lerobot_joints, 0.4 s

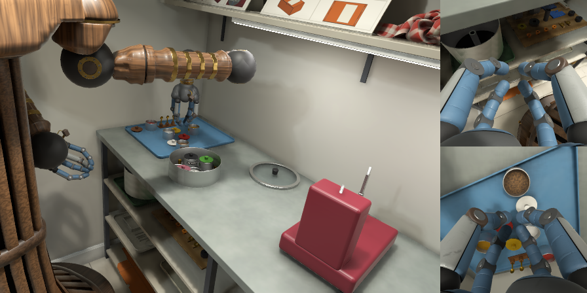R joints 41 90 -99 100 89 -82 -30, 689 -180 944, -2 0 -100, 3 100 0, 17, tips 0 -18 179, 19 0 179, 0 18 179, -18 0 179. L joints 81 -58 -16 135 40 -108 19, 350 66 763, 57 -66 -49, -32 -73 60, 29, tips 0 25 178, 24 0 178, 0 -24 178, -24 0 178. Torso joints 320. Base. Camera -539 -890 1495, 84 35 -42, 43 -89 12
{"right_j1.pos": 41.3, "right_j2.pos": 90.2, "right_j3.pos": -99.0, "right_j4.pos": 99.9, "right_j5.pos": 89.3, "right_j6.pos": -81.5, "right_j7.pos": -29.6, "right_grip.pos": 9, "right_thumb_x.pos": 0.0, "right_thumb_y.pos": -17.8, "right_thumb_z.pos": 179.0, "right_index_x.pos": 18.7, "right_index_y.pos": 0.4, "right_index_z.pos": 178.9, "right_middle_x.pos": -0.3, "right_middle_y.pos": 18.5, "right_middle_z.pos": 179.2, "right_ring_x.pos": -18.4, "right_ring_y.pos": 0.4, "right_ring_z.pos": 179.1, "left_j1.pos": 81.0, "left_j2.pos": -57.7, "left_j3.pos": -16.4, "left_j4.pos": 134.5, "left_j5.pos": 39.7, "left_j6.pos": -107.7, "left_j7.pos": 18.7, "left_grip.pos": 15, "left_thumb_x.pos": 0.0, "left_thumb_y.pos": 24.6, "left_thumb_z.pos": 178.5, "left_index_x.pos": 24.1, "left_index_y.pos": 0.0, "left_index_z.pos": 178.5, "left_middle_x.pos": 0.0, "left_middle_y.pos": -24.1, "left_middle_z.pos": 178.5, "left_ring_x.pos": -24.3, "left_ring_y.pos": 0.0, "left_ring_z.pos": 178.5, "t1.pos": 320.4, "forward.pos": 0.0, "left.pos": 0.0, "turn_left.pos": 0.0}

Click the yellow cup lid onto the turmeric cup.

{"right_j1.pos": 29.6, "right_j2.pos": 88.5, "right_j3.pos": -98.3, "right_j4.pos": 84.8, "right_j5.pos": 89.3, "right_j6.pos": -81.4, "right_j7.pos": -32.1, "right_grip.pos": 8, "right_thumb_x.pos": 0.0, "right_thumb_y.pos": -17.8, "right_thumb_z.pos": 179.0, "right_index_x.pos": 19.4, "right_index_y.pos": 0.4, "right_index_z.pos": 178.8, "right_middle_x.pos": -0.3, "right_middle_y.pos": 19.0, "right_middle_z.pos": 178.5, "right_ring_x.pos": -18.3, "right_ring_y.pos": 0.4, "right_ring_z.pos": 179.2, "left_j1.pos": 81.0, "left_j2.pos": -57.3, "left_j3.pos": -16.1, "left_j4.pos": 133.2, "left_j5.pos": 39.8, "left_j6.pos": -107.1, "left_j7.pos": 18.0, "left_grip.pos": 15, "left_thumb_x.pos": 0.0, "left_thumb_y.pos": 24.6, "left_thumb_z.pos": 178.5, "left_index_x.pos": 24.5, "left_index_y.pos": 0.0, "left_index_z.pos": 178.7, "left_middle_x.pos": 0.0, "left_middle_y.pos": -24.5, "left_middle_z.pos": 178.6, "left_ring_x.pos": -24.6, "left_ring_y.pos": 0.0, "left_ring_z.pos": 178.6, "t1.pos": 329.0, "forward.pos": 0.2, "left.pos": 0.0, "turn_left.pos": 0.0}
